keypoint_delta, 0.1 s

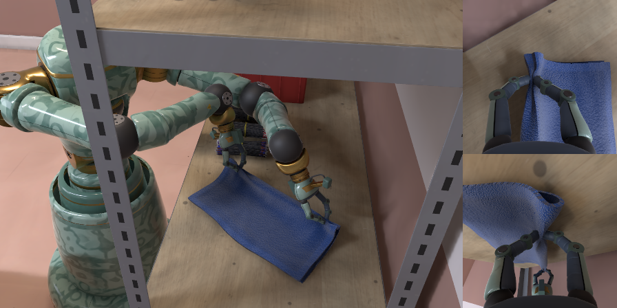R 13 660 812, 27 92 -27, 70 1 71, 1, tips 0 -5 93, 0 7 93. L 180 659 638, 44 79 -44, -71 0 -71, 1, tips 0 -3 94, 0 -14 94. Camera 1341, 0 61 80, 100 1 0

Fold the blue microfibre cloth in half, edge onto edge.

R507513507503500504497500498t500526477i500467465 L507513507503501504497501497t500475473i500539465
